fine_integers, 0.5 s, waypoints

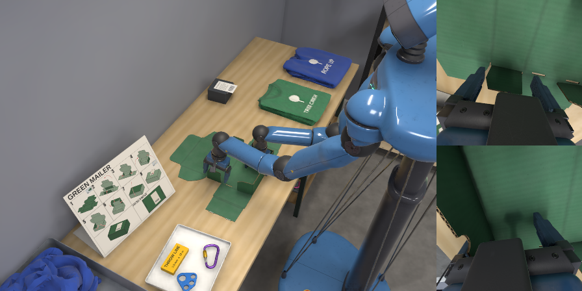R 485 -52 795, 0 0 -100, 100 -1 0, 94. L 624 98 827, 10 0 -99, -99 0 -10, 94. Base. Camera 38 1212 2230, 33 -64 -70, -89 -46 1
48478,-5182,79462,22290,22133,42,9385,62406,9802,82697,-21666,21694,-1095,9400,0,0,0

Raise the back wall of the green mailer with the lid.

48447,-5256,78566,22452,22286,-318,9400,58078,9806,86117,-21952,21980,-484,9000,2,9,2
